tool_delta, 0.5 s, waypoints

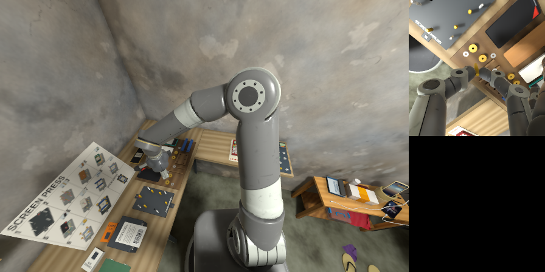R -221 667 353, -5 100 8, -52 -10 85, 4, tips 0 -14 176, 30 111 168, 0 13 178, -30 111 168. Base. Camera 831, 0 74 67, 100 0 0

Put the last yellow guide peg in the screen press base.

R609400556500497530496t500503498i500501499m500494497r500500500 B500500500
